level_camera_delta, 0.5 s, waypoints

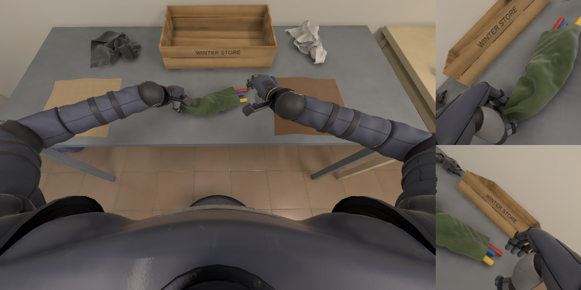R 129 503 425, -8 94 34, -23 -35 91, 50, tips 15 14 124, 21 79 125, 4 79 125, -13 80 122, -28 82 109. L -153 580 429, 0 100 0, -22 0 -97, 17, tips 16 -34 123, 21 -65 125, 4 -66 125, -12 -64 121, -28 -66 110. Base. Head 0 66. Camera 596, 0 91 41, 100 0 0

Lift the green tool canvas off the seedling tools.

R500500500500500500501t500500500i500500500m500500500r500500500l500500500 L500500500500500500483t502479493i500512497m500508498r500505500l500505500 B500500500
